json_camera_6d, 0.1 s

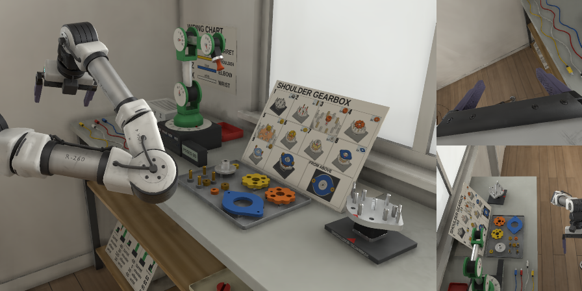R -406 -121 1038, -45 51 73, 86 3 51, 110. Base. Camera 538, 0 -93 -36
{"arm": {"position": [-0.406, -0.121, 1.038], "rotation": [-0.238, -0.857, 0.456, 0.860, 0.031, 0.509], "gripper": 0.110}, "base": [0.000, 0.000, 0.000]}

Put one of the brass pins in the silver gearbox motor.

{"arm": {"position": [-0.406, -0.121, 1.038], "rotation": [-0.238, -0.857, 0.456, 0.861, 0.032, 0.508], "gripper": 0.110}, "base": [0.010, -0.040, 0.000]}
